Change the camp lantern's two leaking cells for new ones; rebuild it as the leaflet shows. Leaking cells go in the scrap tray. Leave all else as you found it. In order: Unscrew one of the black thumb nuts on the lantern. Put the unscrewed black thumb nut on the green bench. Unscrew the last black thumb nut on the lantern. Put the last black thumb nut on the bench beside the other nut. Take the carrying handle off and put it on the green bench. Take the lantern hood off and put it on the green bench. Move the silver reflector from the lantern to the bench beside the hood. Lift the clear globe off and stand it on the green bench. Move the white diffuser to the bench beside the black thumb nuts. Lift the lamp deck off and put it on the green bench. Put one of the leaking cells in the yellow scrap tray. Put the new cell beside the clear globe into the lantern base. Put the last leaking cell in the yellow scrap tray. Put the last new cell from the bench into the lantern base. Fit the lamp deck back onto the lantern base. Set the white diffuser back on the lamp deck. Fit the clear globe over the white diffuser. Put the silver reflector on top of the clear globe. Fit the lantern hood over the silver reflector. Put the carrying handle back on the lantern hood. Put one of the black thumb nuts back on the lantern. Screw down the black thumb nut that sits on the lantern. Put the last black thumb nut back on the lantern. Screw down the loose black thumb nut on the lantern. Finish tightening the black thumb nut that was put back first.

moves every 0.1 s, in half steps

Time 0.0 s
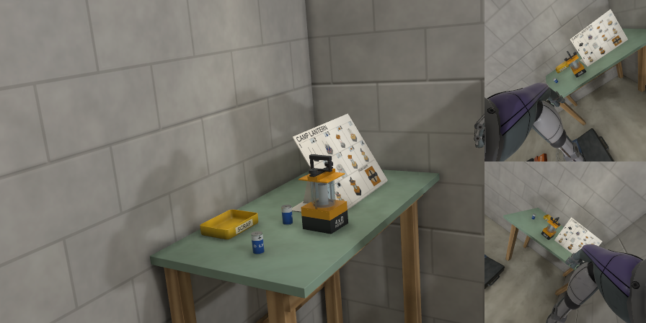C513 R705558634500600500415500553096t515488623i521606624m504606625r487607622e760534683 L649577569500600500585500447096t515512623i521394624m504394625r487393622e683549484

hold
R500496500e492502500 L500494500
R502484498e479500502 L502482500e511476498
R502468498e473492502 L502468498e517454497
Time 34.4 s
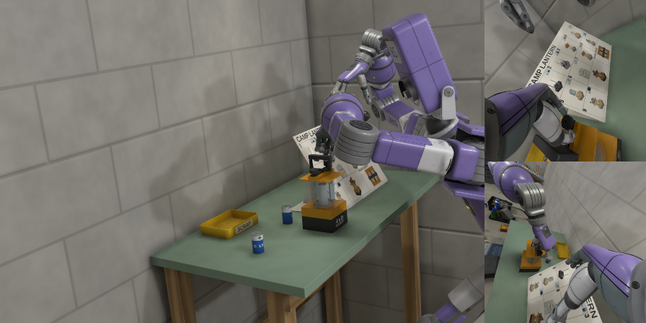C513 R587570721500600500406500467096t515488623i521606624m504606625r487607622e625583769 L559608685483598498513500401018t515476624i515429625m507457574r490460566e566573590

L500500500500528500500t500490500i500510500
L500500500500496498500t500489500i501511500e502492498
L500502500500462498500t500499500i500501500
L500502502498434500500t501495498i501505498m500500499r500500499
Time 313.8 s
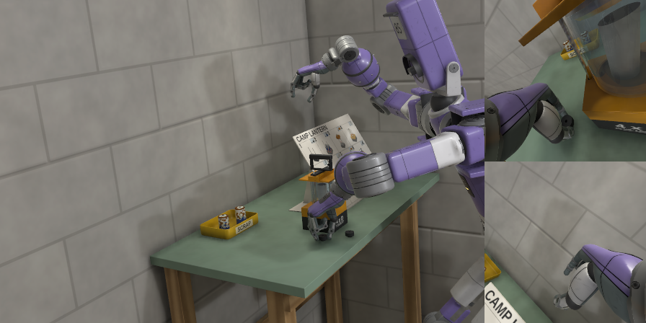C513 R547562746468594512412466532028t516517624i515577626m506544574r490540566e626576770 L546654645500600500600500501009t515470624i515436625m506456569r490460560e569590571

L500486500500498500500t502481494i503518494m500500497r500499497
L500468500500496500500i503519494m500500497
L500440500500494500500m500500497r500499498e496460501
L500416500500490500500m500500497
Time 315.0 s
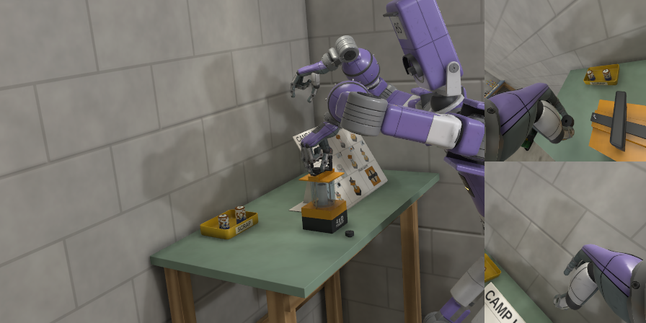C513 R547562746468594512412466532028t516517624i515577626m506544574r490540566e626576770 L546602655500600500597500523010t515470624i515436625m506455563r490457556e570553585

L496470567500490500500e510456578
L495504552500492500500e502488560
L496528530500494500500
L498536512
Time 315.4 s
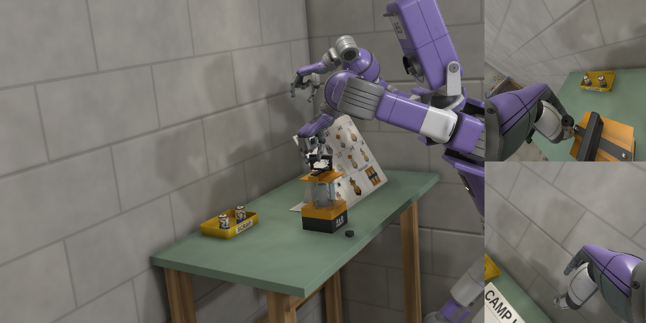C513 R547562746468594512412466532028t516517624i515577626m506544574r490540566e626576770 L545601666500600499596500529010t515470624i515436625m506455563r490457556e571549598

L500526502502498500500
hold
L500502500
hold
hold
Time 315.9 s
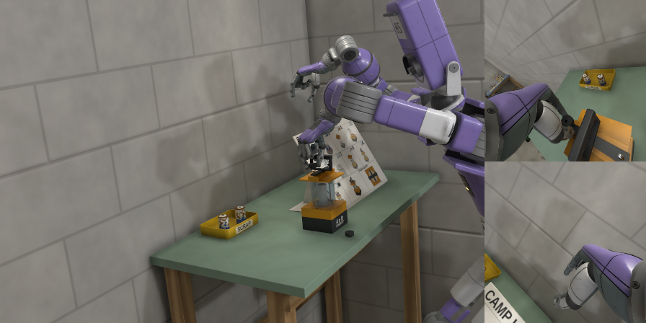C513 R547562746468594512412466532028t516517624i515577626m506544574r490540566e626576770 L545604667500600500595500530010t515470624i515436625m506455563r490457556e570551599

hold
L504500499
L506502499
L504504499
L502504500
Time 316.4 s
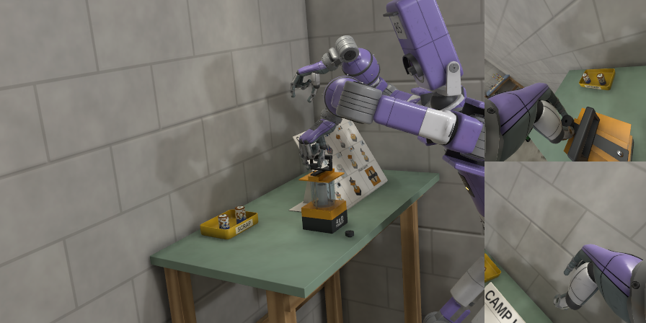C513 R547562746468594512412466532028t516517624i515577626m506544574r490540566e626576770 L546605666500600500595500530010t515470624i515436625m506455563r490457556e570551598

L500504500
hold
hold
L500502498
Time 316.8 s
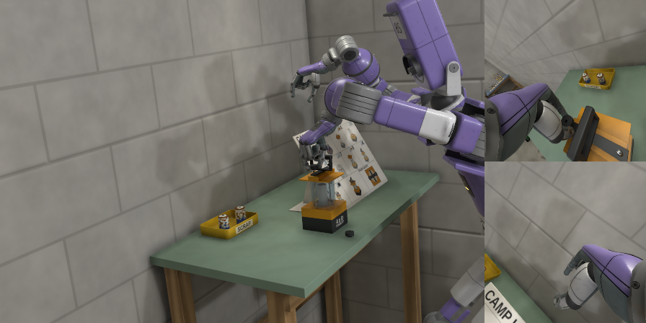C513 R547562746468594512412466532028t516517624i515577626m506544574r490540566e626576770 L546605666500600500595500530010t515470624i515436625m506455563r490457556e570551598

hold
L502502500
L502500502
L501500504
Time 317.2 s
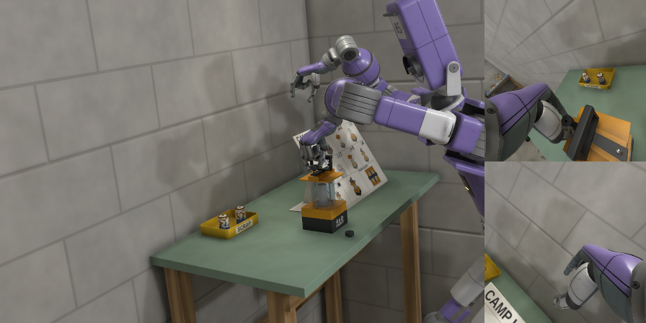C513 R547562746468594512412466532028t516517624i515577626m506544574r490540566e626576770 L546605667500600500595500530010t515470624i515436625m506455563r490457556e570551598

L497500503
L496502501
L497502497
L499502494
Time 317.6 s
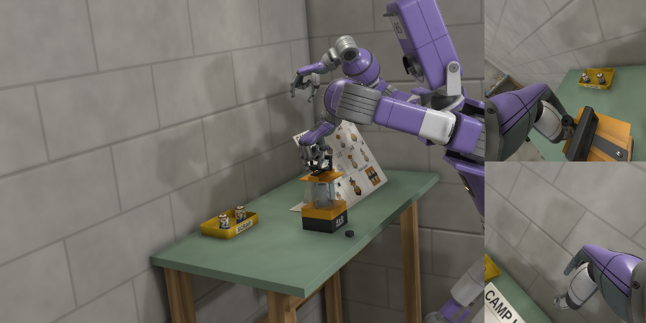C513 R547562746468594512412466532028t516517624i515577626m506544574r490540566e626576770 L545606666500600500595500530010t515470624i515436625m506455563r490457556e570551599

L503502497
L506500501
L503500503
L501502504
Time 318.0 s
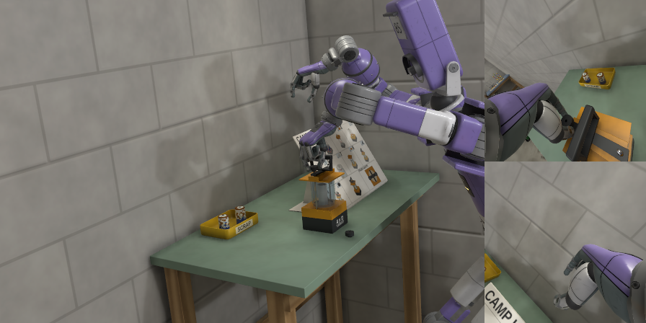C513 R547562746468594512411466532028t516517624i515577626m506544574r490540566e626576770 L546606666500600500595500530010t515470624i515436626m506455563r490457556e570551598

hold
L500502500
hold
L500502500
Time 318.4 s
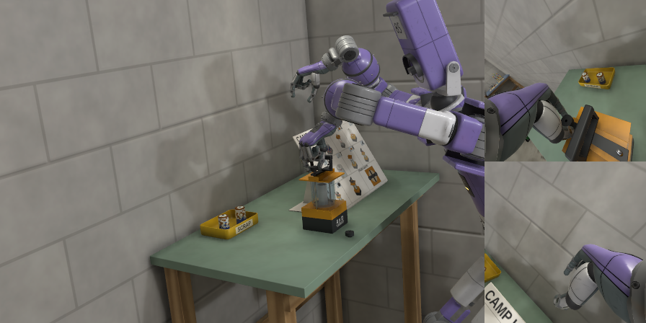C513 R547562746468594512412466532028t516517624i515577626m506544574r490540566e626576770 L546606666500600500595500530010t515470624i515436626m506455563r490457556e570552599

hold
hold
L500504500
L500506500
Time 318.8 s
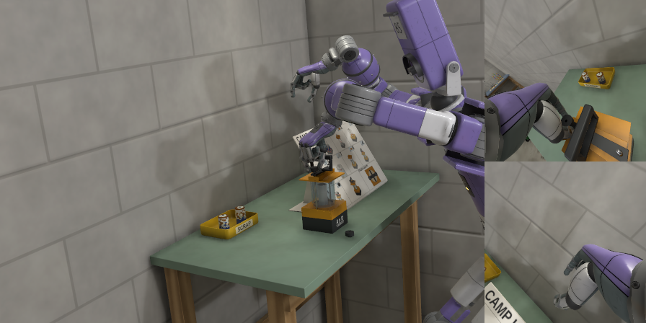C513 R547562746468594512412466532028t516517624i515577626m506544574r490540566e626576770 L546607666500600500595500530010t515470624i515436626m506455563r490457556e570552599

L500506500
L500506500
hold
Lt501482495i503520493r500499500
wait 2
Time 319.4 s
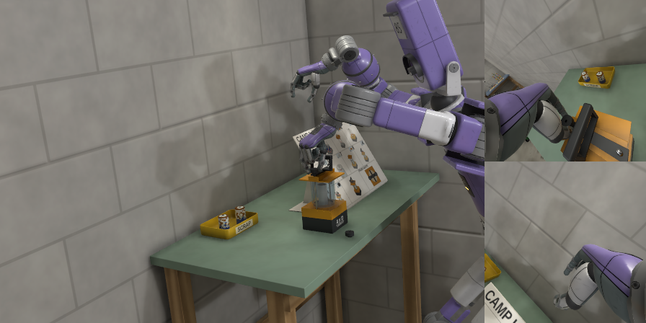C513 R547562746468594512412466532028t516517624i515577626m506544574r490540566e626576770 L546608666500600500595500530010t515470624i515436626m506455563r490457556e569553598

L502502502500528500500t501483495i503519494
L500502502500558500500t501484495i503518494e500504451
L500500502500582500500t502485495i503517494
L500500502500596500500t502486496
